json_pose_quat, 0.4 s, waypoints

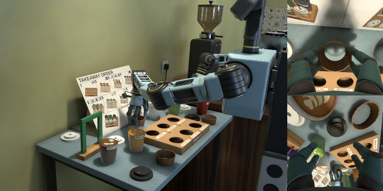R 356 -289 128, 20 28 -94, -82 57 -1, 87, tips 19 -51 131, 19 52 131, -19 52 131, -19 -52 131. L 544 -5 52, 0 0 -100, -4 -100 0, 62, tips 19 39 131, 19 -40 132, -19 -39 132, -19 38 132. Base. Camera -102 1223 612, 43 -85 -30, -89 -46 4
{"right": {"position": [0.356, -0.289, 0.128], "rotation": [0.156, -0.457, 0.872, 0.078], "gripper": 0.087, "thumb": [0.019, -0.051, 0.131], "index": [0.019, 0.052, 0.131], "middle": [-0.019, 0.052, 0.131], "ring": [-0.019, -0.052, 0.131]}, "left": {"position": [0.544, -0.005, 0.052], "rotation": [0.001, 1.000, -0.022, 0.002], "gripper": 0.062, "thumb": [0.019, 0.039, 0.131], "index": [0.019, -0.040, 0.132], "middle": [-0.019, -0.039, 0.132], "ring": [-0.019, 0.038, 0.132]}, "base": [0.000, 0.000, 0.000]}

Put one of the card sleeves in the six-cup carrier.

{"right": {"thumb": [0.019, -0.052, 0.131], "index": [0.019, 0.051, 0.131], "middle": [-0.019, 0.051, 0.131], "ring": [-0.019, -0.051, 0.131]}, "left": {"position": [0.457, -0.027, 0.080], "rotation": [0.001, 1.000, -0.022, 0.001], "gripper": 0.046, "thumb": [0.019, 0.034, 0.131], "index": [0.019, -0.033, 0.131], "middle": [-0.019, -0.033, 0.131], "ring": [-0.019, 0.034, 0.131]}}
